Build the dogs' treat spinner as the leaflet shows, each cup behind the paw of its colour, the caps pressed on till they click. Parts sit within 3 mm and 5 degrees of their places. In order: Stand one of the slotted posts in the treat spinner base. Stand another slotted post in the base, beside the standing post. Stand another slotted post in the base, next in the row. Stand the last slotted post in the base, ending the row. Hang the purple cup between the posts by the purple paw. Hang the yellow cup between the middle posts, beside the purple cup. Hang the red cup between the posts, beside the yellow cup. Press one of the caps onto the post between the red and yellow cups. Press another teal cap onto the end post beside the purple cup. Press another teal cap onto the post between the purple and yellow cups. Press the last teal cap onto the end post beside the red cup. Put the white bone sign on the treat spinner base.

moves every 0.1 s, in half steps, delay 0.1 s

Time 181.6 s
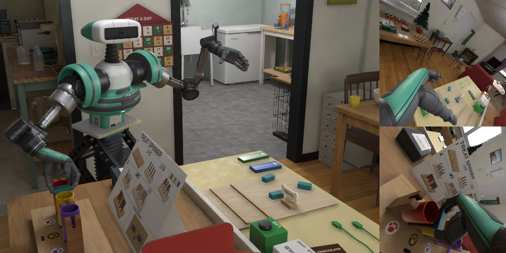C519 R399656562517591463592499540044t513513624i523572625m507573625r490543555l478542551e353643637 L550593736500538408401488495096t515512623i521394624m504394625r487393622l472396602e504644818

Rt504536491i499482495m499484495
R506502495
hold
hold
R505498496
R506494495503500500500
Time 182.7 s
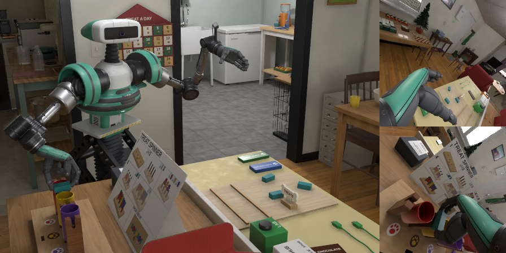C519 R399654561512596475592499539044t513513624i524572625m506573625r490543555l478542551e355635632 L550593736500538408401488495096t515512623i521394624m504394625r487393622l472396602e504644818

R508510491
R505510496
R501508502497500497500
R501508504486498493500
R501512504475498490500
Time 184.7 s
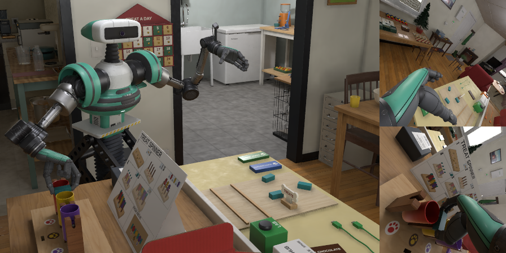C519 R399658562517591463592499539044t511514624i524572625m507573625r490543555l478542551e353644638 L550593736500538407401488495096t515512623i521394624m504394625r487393622l472396602e504644818

hold
hold
R505506496t506541488i498479494m499481493
R505504496t505533492i498483496m499485495
Rt503525496i499488497m499489497 L503500495
Rt502518498i499491498m499492498
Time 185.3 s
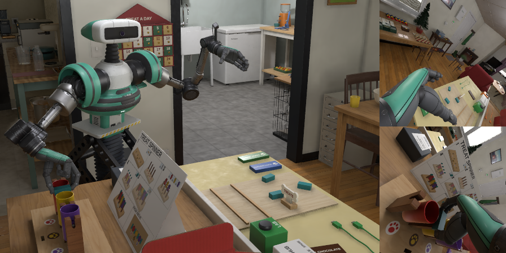C519 R399657562517591463592499539044t513513624i524572625m507573625r490543555l478542551e352644637 L550593736500538407401488495096t515512623i521394624m504394625r487393622l472396602e504644818

Rt501515499i499492499m499494499
R505504496t501513499i499494499m500495499
R505502496t501512499m500496499
R503500495t501510499i500495499
R505498493m500496499r500500501l500500501
R506496495t500508499r500499502l501499501
R506496498i499495499m500496499l501499502
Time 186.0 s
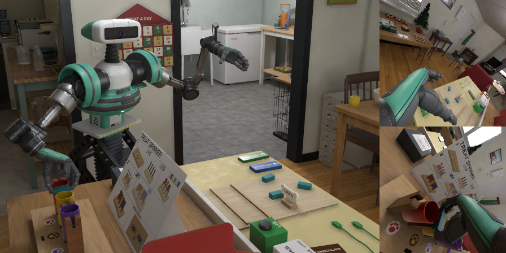C519 R398657562517592464592499540046t513512624i524573626m507574625r490543556l478542551e352643637 L550593736500538408401488495096t515512623i521394624m504394625r487393622l472396602e504644818

R505498496r500499502
Ri499496499m500497499l500499502
Rr500500502
Rt500508500
Rr500500501l501500501
R506504495t500504500i500498500m500498500
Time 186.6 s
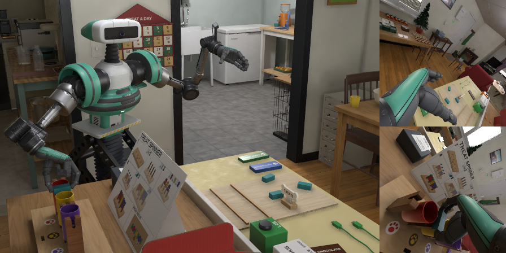C519 R399656562517592464592499540047t513512624i524573625m507574625r490542559l478540554e352643637 L550593736500538408401488495096t515512623i521394624m504394625r487393622l472396602e504644818

R507510496t500500499i500500501m500500501r500500499l500500499
R507510496t500499500i500501500m500501500
R506508495t500498500i500502500m500502500l500500499
Rt500498500i500502499m500502499
Rt500497500i500503500m500503500
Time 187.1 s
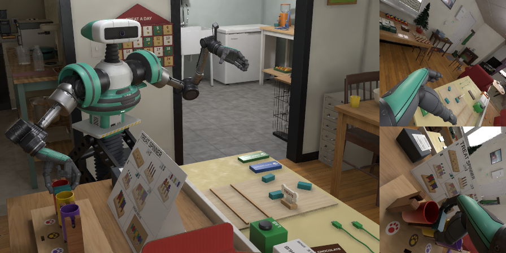C519 R399657562517592464592499540050t513510624i524575626m507576626r490542559l478540553e353643637 L550593736500538408401488495096t515512623i521394624m504394625r487393622l472396602e504644818

Rt501497500i500508500m500508500r500500502l500500502
Rt502499500r500498503l501498503
Rt502502501r500497504l501498503
Rr500498503l501499503
Rt501502500r500500502
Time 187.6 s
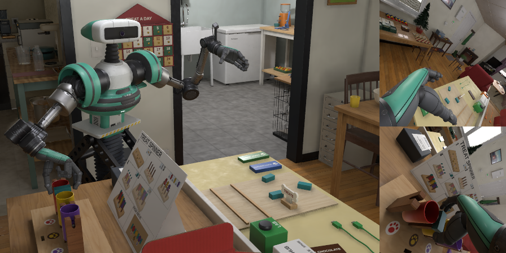C519 R399657562517592464592499540061t514508624i524583626m507584626r490540562l479539556e353643637 L550593736500538408401488495096t515512623i521394624m504394625r487393622l472396602e504644818

Rt501504500i500495500m499495500r500501503l500501503
Rr500501503
R506504495t500505500m500495500
Ri500495500m500495500
Rt500504500i500495500m500495500
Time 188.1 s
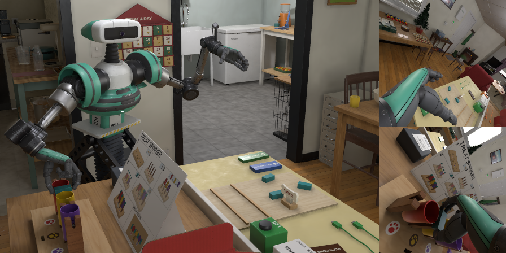C519 R399657562517592464592499540052t515512625i524579626m506579626r490540566l479539559e353643637 L550593736500538408401488495096t515512623i521394624m504394625r487393622l472396602e504644818

Rt500499500i500494500m500494500
Rt501512498i499495499m500495498
Rt503537490i498484496m500485494r500500497l500500498
Rt506557476i497474492m499476490l501500497
Rt507559471i497470490m499472488r500500497
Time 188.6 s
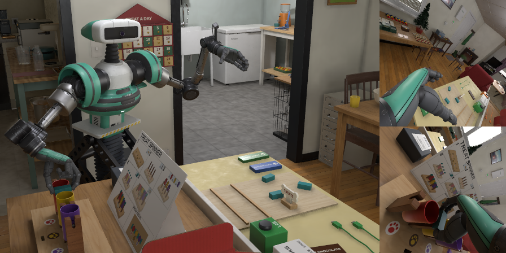C519 R399657562517592464592499540046t515515624i523575625m506575625r490540566l479539559e353643637 L550593736500538408401488495096t515512623i521394624m504394625r487393622l472396602e504644818

Rt507560469i497467488m499469487r500500497l501501497
Rr500500497
Rl500500498
Rr500500497l500500498
hold
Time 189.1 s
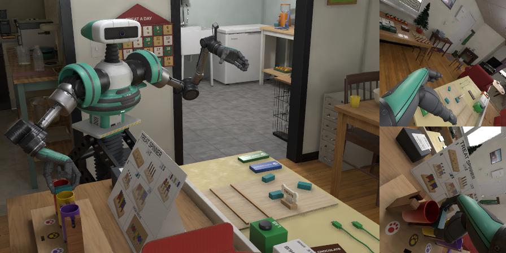C519 R399657562517592464592499539043t515516624i525574625m512575625r490540561l479540555e353643637 L550593736500538408401488495096t515512623i521394624m504394625r487393622l472396602e504644818

hold
Rt509560468i496468489r500501498l500501498
hold
R505506496
R506512495m493469487r499501499l500501499
R508518493
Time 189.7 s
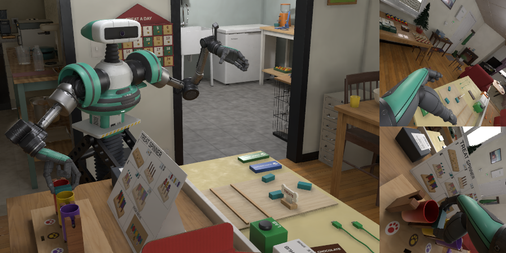C519 R399657562517591463592498539043t516516624i527574625m513575624r490541557l478541552e353643637 L550593736500538408401488495096t515512623i521394624m504394625r487393622l472396602e504644818

R506526492e485512516
R506532492t508561468m491469487r500501499
R506538492
R506542489t507561468m492471488r500501499
R506546489
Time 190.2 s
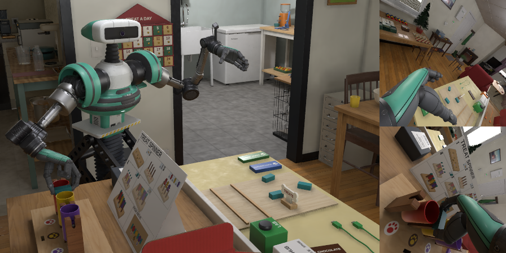C519 R399658562518591462592498539043t515514624i527572625m512573624r490542556l478542551e352643637 L550593737500538407401488495096t515512623i521394624m504394625r487393622l472396602e504644818

R506544489
hold
hold
R505532490
R503522492
R505514493
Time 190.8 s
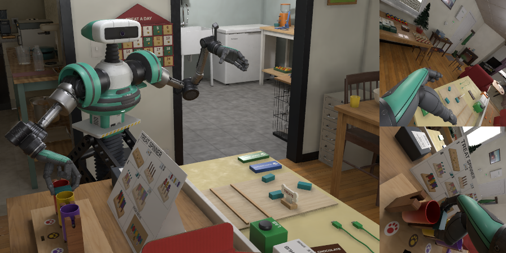C519 R399658562518591462592498539043t513514624i526572625m510573624r490543556l478542551e352644638 L550593737500538407401488495096t515512623i521394624m504394625r487393622l472396602e504644818

R505506496
R503502497
R503498497
R505494496
R505492496
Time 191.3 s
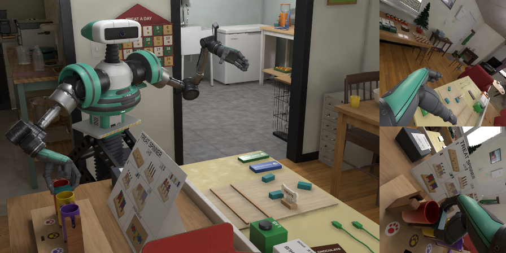C519 R399658562517592464592498539043t515514624i527572625m510573624r490543556l478542551e352643637 L550593736500538408401488495096t515512623i521394624m504394625r487393622l472396602e504644818

hold
hold
hold
R505504496t505550482i495477493m496478492
R505508496t501518497i498492498m498492498
Rt500499500i501500500m501500500
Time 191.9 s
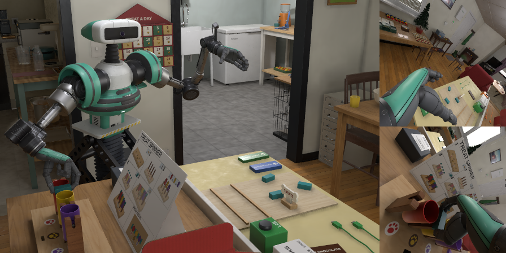C519 R399657562517592464592498539044t515514624i526572625m510573625r490543556l478542551e352643637 L550593736500538408401488495096t515512623i521394624m504394625r487393622l472396602e504644818

Rt500499500i501501500m501501500
Rt500499500i501502500m501502500
R505500496t500499500i500502500m500502500
Rt500496499i500505500m499505500r500499501l500499501
R505498496t500494500i498510500m498510500r500497503l500500503
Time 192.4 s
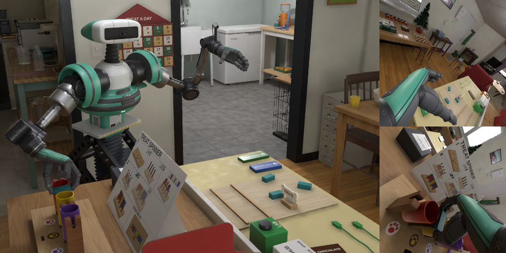C519 R399657562517592464592498540050t515510624i527575625m511576625r490543556l478542551e352643637 L550593736500538408401488495096t515512623i521394624m504394625r487393622l472396602e504644818

R503482500t500492500i498514500m497515500r500498506l500499504
R503464503502502499500t500491501i498515500m497515500r500499504l501497504
R503460503502512493500t500494500i498509500m498509500r500500503l501498505
R503466503505524488500t500497500r500500502
R504472502507534483500m499500500r500500502
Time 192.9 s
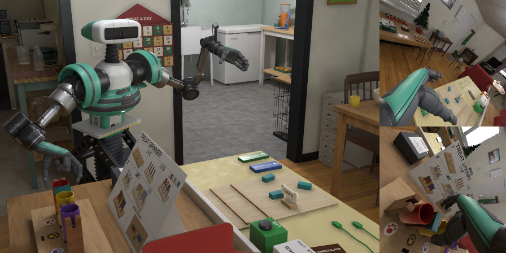C519 R398651563518591463593497537078t515500624i525593625m507593625r490540561l478539556e351642637 L550593736500538408401488495096t515512623i521394624m504394625r487393622l472396602e504644818

R507472499507536483500r500500502l500500502
R511472498506536482500r500500502
R513470497506536482500t500501500r500500502
R513470497507536483500r500500502
R513470497507536483500
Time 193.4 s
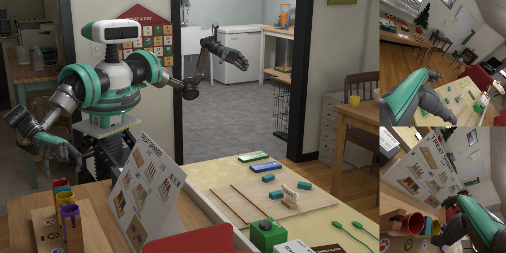C519 R400643564520591462598481506079t515499624i524593625m506594625r490540565l478539560e352649641 L550593736500538408401488495096t515512623i521394624m504394625r487393622l472396602e504644818

R516470497506536482500
R516468497506536482500
R519468497507536483500
R517468496507538483500
R519470494506538482500
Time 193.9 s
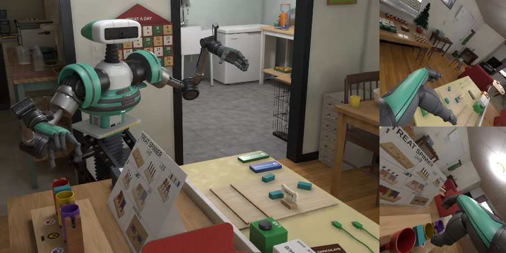C519 R402634564520590461591468473078t515500624i524593625m506594625r490540566l478539560e354653643 L550593736500538408401488495096t515512623i521394624m504394625r487393622l472396602e504644818

R517470496506536482500
R520470496506536482500
R520470496507536483500
R519470494507536483500
R517470496507536483500
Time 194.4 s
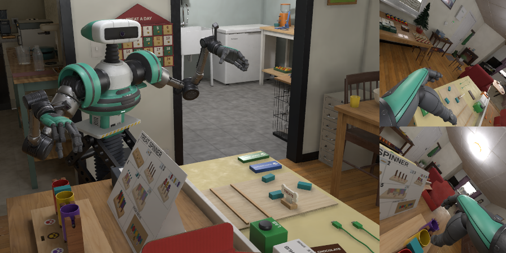C519 R406626564521589459571458444078t515500624i524593625m506594625r490540566l478539560e356654644 L550593736500538408401488495096t515512623i521394624m504394625r487393622l472396602e504644818

R517470496506536482500
R517472496504536483500
R517474496505536485500
R516478497505532485500
R513480497505528488500
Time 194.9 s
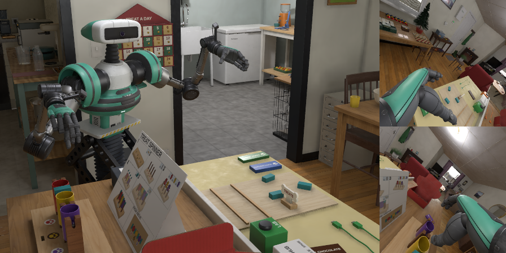C519 R410618563519588457543453423078t515500624i524593625m506594625r490540566l478539560e358652641 L550593736500538408401488495096t515512623i521394624m504394625r487393622l472396602e504644818

R510486496504524489500
R507490496502514493500
R507498496
hold
hold
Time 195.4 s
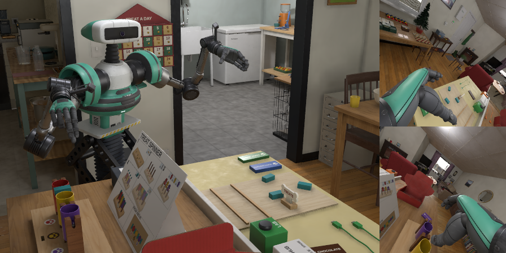C519 R411615563519588456526452416078t515500624i524593625m506594625r490540566l478539560e359650638 L550593736500538408401488495096t515512623i521394624m504394625r487393622l472396602e504644818

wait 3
R506502498
hold
hold
R505500496
hold
B502503501
B507511503
B514522507
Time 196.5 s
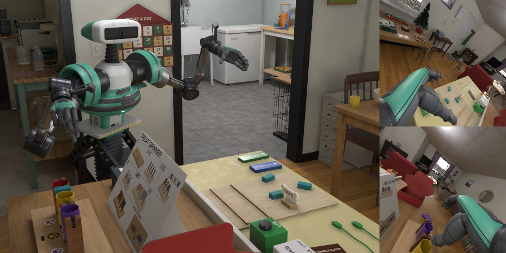C519 R412615563519588456526452416078t515500624i524593625m506594625r490540566l478539560e359650638 L550592736500538408401488495096t515512623i521394624m504394625r487393622l472396602e504644818

B521534510
B527544513
B531552515
B534555517
B534556517
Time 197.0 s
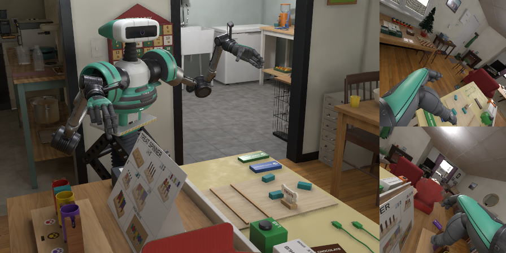C519 R442615573521588457530452418078t515500624i524593625m506594625r490540566l478539560e383650645 L573593751504538408401488491096t515512623i521394624m504394625r487393622l472396602e521644830

B533554516
B530549514
B526541512
B519531510
B512519506
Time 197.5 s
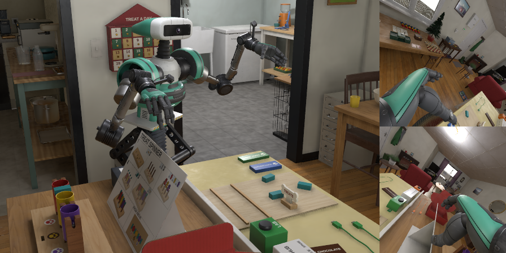C519 R481614588522587457535452420078t515500624i524593625m506594625r490540566l478539560e417651656 L602594773508537408402487486096t515512623i521394624m504394625r487393622l472396602e545642848

B505508503
B506508503
B513516505
L502498490 B522528509
B529537512
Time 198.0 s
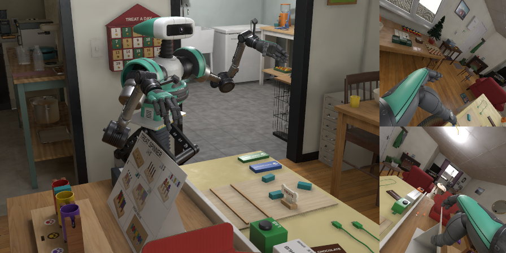C519 R488615589525587458535452420078t515500624i524593625m506594625r490540566l478539560e427651660 L605592777510538408402489484096t515512623i521394624m504394625r487393622l472396602e552642854

B535545515
B540550516
B541552517
R500504494 B540551517
B537548516
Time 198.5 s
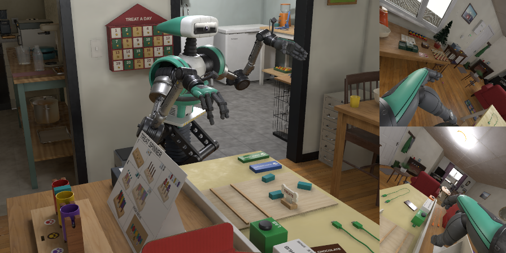C519 R528614603526588459540452422078t515500624i524593625m506594625r490540566l478539560e459651669 L635593797515538409403488479096t515512623i521394624m504394625r487393622l472396602e575642869

B533542514
B527534512
B519524508
B510512504
hold
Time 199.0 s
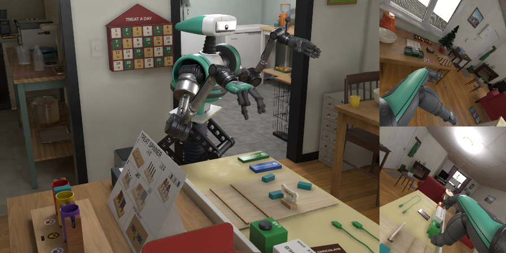C519 R557614615527588460543452424078t515500624i524593625m506594625r490540566l478539560e487652678 L656593813519538409404487475096t515512623i521394624m504394625r487393622l472396602e593642884

R492504491502500499500
hold
R505502496
hold
hold
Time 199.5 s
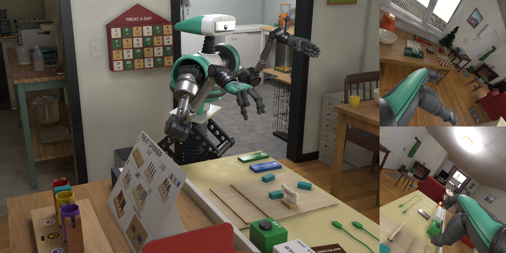C519 R555614615528588461543452424078t515500624i524593625m506594625r490540566l478539560e488651678 L655593813519538409404488475096t515512623i521394624m504394625r487393622l472396602e594642884

hold
hold
hold
hold
R523526502502502499500 L503502495
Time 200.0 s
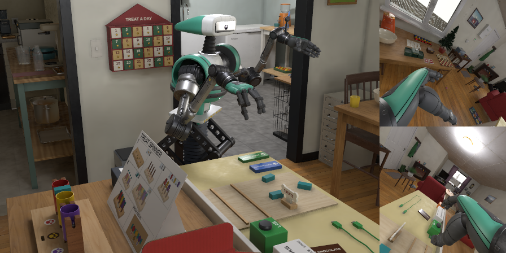C519 R556614615528588461543452424078t515500624i524593625m506594625r490540566l478539560e488651679 L655593813519538409404488475096t515512623i521394624m504394625r487393622l472396602e594642884

R541546504503508497500 L503500495
R544552505505518493500
R534542502506530489500
R528540502508536485500
R528540502510538484500
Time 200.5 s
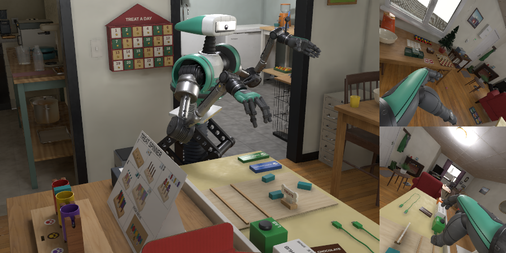C519 R563624617527587460528453416078t515500624i524593625m506594625r490540566l478539560e490655681 L655593813519538409404488475096t515512623i521394624m504394625r487393622l472396602e594642884

R527544501510536484500
R526548499508536485500
R524552500508536485500
R524552500511538485500
R523554499511538485500
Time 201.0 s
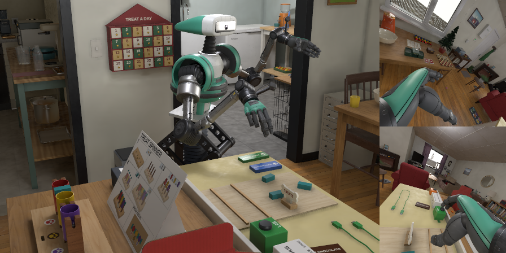C519 R569635618526587458493458410078t515500624i524593625m506594625r490540566l478539560e497659683 L655593813519538409404488475096t515512623i521394624m504394625r487393622l472396602e594642884

R523556499509536487500
R520558499508536485500
R520558499508536485500e537514518
R519562497510536484500e537512518
R516564497511536485500
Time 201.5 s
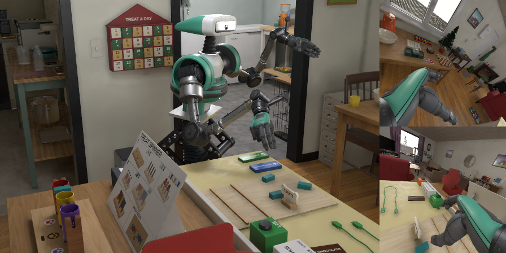C519 R574648619524587457458469415078t515500624i524593625m506594625r490540566l478539560e508663687 L655593813519538409404488475096t515512623i521394624m504394625r487393622l472396602e594642884

R516566497511538485500
R515566495509538487500
R515566495508536485500
R512568495508536485500
R509568495508536485500
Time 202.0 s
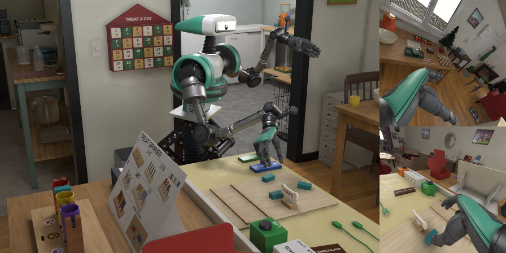C519 R577664619522587456429483431078t515500624i524593625m506594625r490540566l478539560e518665693 L655593813519538409404488475096t515512623i521394624m504394625r487393622l472396602e594642884

R508566493509534487500
R508560493509530487500
R508554493508528488500
R505548493506524492500
R505542493505520493500
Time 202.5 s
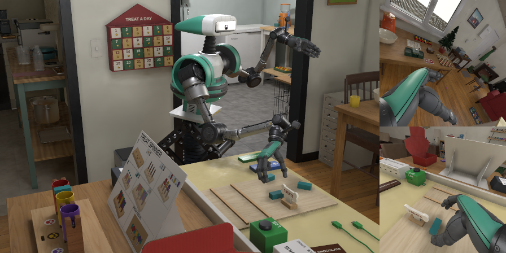C519 R578678618520588457412497453078t515500624i524593625m506594625r490540566l478539560e527665697 L655593813519538409404488475096t515512623i521394624m504394625r487393622l472396602e594642884

R503526495
R503512495502504499500
hold
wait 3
R502506493
R501508492
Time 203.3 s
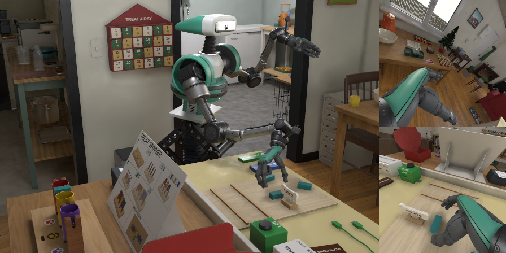C519 R578682618519588457409500459078t515500624i524593625m506594625r490540566l478539560e530665698 L655593813519538409404488475096t515512623i521394624m504394625r487393622l472396602e594642884

hold
hold
hold
R505516493t500507500i500495500m500495500e488510508
R506528492
R506534489t500507500i500495500m500495500
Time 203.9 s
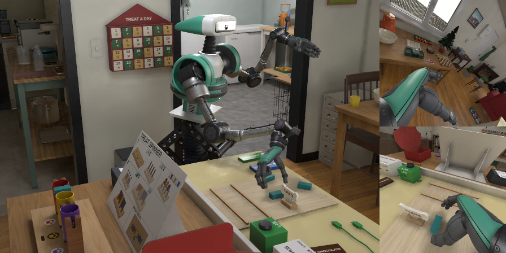C519 R578683618519588457409500459076t515501624i524592625m506593625r490540566l478539560e530665698 L655593813519538409404488475096t515512623i521394624m504394625r487393622l472396602e594642884

R506532489t500506500i500495500m500495500
R506528489t500506500i500495500m500495500 L503500492
R506526489t500505500i500495500m500495500
R506522489t500504500i500495500m500495500
R506520492t500504500i500495500m500495500
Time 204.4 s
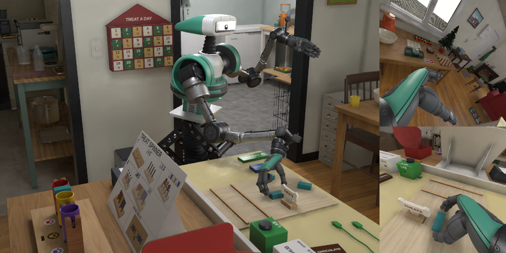C519 R579690616519588457409500459058t515512624i524584625m506584625r490540566l478539560e530665698 L655593813519538409404488475096t515512623i521394624m504394625r487393622l472396602e594642884

R505516493t500504500i500495500m500495500
R503512495t500504500i500495500m500495500
R503508495t500504500i500495500m500495500
Rt500499500i500501500m500495500
R505508493t501516498i499493499m500493498r500500499l501500499
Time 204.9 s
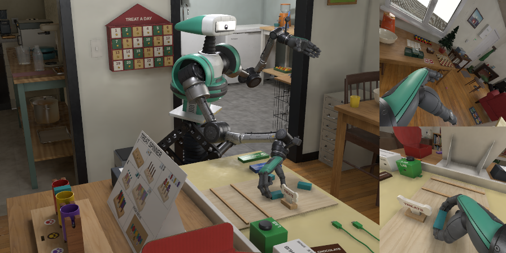C519 R579692616519588457409500459048t515515624i524578626m506578625r490540566l478539560e530665698 L655593813519538409404488475096t515512623i521394624m504394625r487393622l472396602e594642884

Rt502534492i498484497m499486496r500500497l501500497
Rt504547483i498477494m499480493
Rt504544483m499479493r500500497
Rt504545482i498475493m499477492r500500497l501500497
R503506495
R503500495r500500497
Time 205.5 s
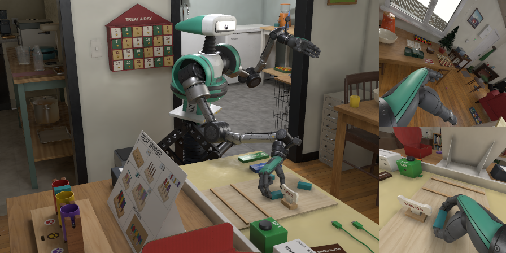C519 R579692616519588457409500459044t516518624i523577625m506577625r490540562l479539556e530664698 L655593813519538409404488475096t515512623i521394624m504394625r487393622l472396602e594642884

R503494495r500501497l500500498
R503484495t503538487i499478495m500480494l500500498
R503476495t502532490i499481496m500483495r500501497l500500498
R503470495l500501498
R502464493r500501498
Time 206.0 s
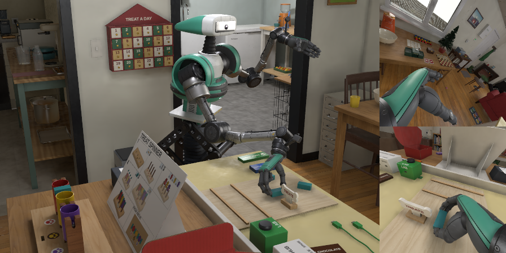C519 R579689616519588457409500459044t516517624i524577625m506577625r490541558l479539553e531664697 L655593813519538409404488475096t515512623i521394624m504394625r487393622l472396602e594642884

R488450484503500500500
R471432470503502500500t502535489m499482495r499502499l500501499
R452422457504502502500t503540487i498479495m499480494
R443422449505502503500t504543484i498476494m499478493l500501500e477482464
R436422444505502503500t505545482i498475493m500477492r500501500l500501500
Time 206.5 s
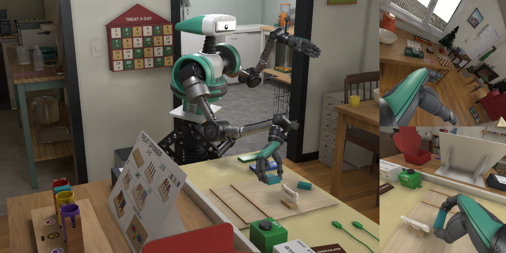C519 R574673612519589459408501460044t515517624i524577625m506577625r490542556l478541551e530661693 L655593813519538409404488475096t515512623i521394624m504394625r487393622l472396602e594642884

R435424443505504503500
R432424443i498475494
R431426441504502502500
R429426440504502502500t504539487i498479495m499480494
R431428438504502502500t503533491i498482497m499483496
